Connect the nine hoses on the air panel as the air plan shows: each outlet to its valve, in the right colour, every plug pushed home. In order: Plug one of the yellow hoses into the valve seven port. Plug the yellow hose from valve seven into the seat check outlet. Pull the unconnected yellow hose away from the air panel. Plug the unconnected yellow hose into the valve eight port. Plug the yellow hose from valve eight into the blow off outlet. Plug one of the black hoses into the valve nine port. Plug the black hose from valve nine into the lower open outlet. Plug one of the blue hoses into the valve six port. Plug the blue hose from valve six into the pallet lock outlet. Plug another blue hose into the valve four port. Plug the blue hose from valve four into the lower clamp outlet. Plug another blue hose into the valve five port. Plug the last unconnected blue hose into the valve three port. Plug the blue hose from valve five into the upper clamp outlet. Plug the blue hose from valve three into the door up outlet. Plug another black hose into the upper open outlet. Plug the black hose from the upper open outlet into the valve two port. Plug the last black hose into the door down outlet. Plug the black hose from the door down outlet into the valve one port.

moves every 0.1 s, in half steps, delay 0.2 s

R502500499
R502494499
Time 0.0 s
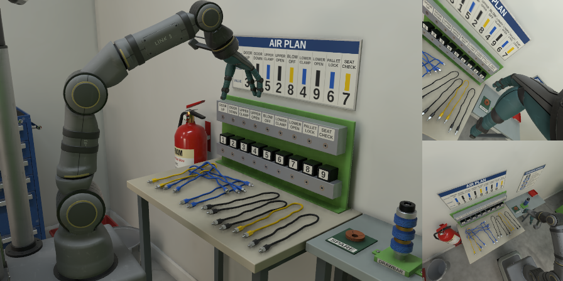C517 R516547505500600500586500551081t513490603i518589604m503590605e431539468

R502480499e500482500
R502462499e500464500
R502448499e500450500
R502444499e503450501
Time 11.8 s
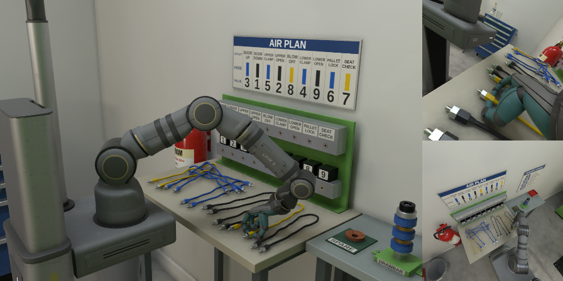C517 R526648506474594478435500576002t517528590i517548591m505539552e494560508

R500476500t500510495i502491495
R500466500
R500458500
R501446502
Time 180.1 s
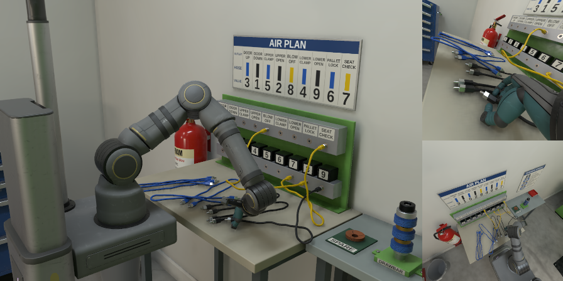C517 R514647525464592517515487598011t515523590i514558592m505536562e487555526

hold
Rt500498501m500500501
Rt501500500i500498499
hold
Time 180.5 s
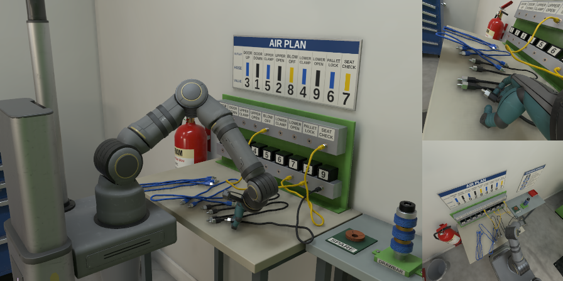C517 R514647523463593505513499599014t514521591i514559592m505536562e485554531

Rt500504499i501496499m500500499
R502502504498504501500t500507498i501493498m500500497
R505498511498510501500t500508497i501491497
R506500515498512501500t500498501i500500501m500500502
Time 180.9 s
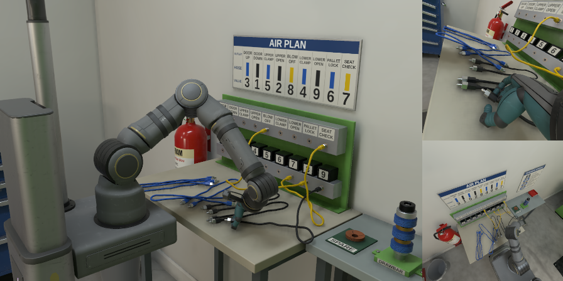C517 R514647523463593505513499599012t514522590i514558591m505536562e485554531

R504502509i499504502m500500502
R502504506i499506502
R501504502i499505501m500500501
R501504502500500500500t500499500i499505502
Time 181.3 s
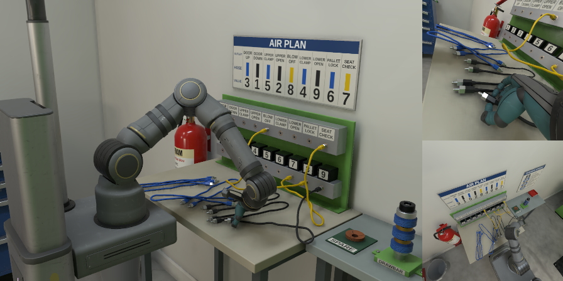C517 R515647525463593507518500598010t514523590i515555591m505536562e484554531

Rt500499500
hold
Rm500501500
Ri499502501
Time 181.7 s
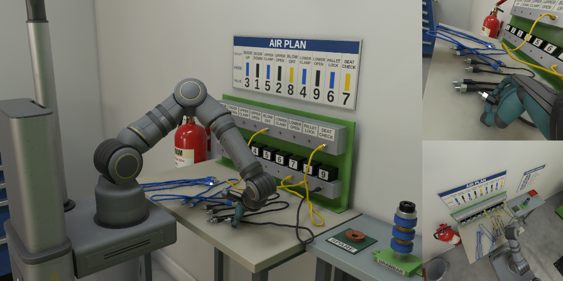C517 R515647525463593507518500598012t514522591i514557592m505536562e484554531

Rt500505500i500496500
Ri500495500
hold
Ri501495500
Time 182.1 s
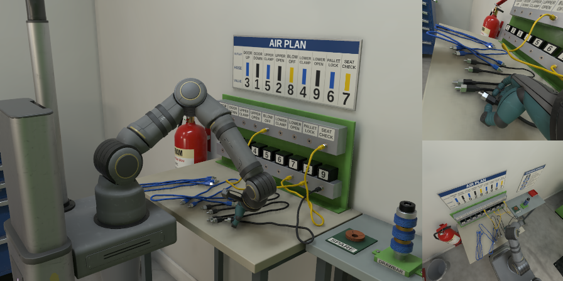C517 R515647525463593507518499598010t514524591i514556592m505537562e484554531

Rt500501500i501495500
Rt500501500i500499500
Rt500502500
Rt500502500
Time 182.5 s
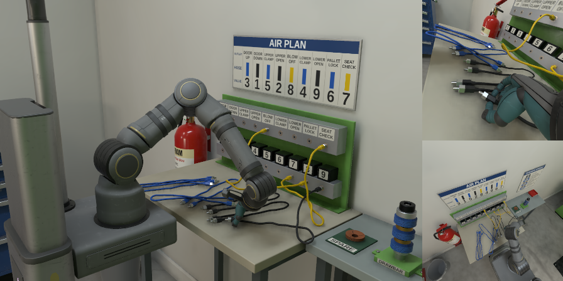C517 R515647526463593508519499598006t514527591i515554592m505537562e484554531

Rt500502500
Rt500503500
hold
Rt500498499i500498499
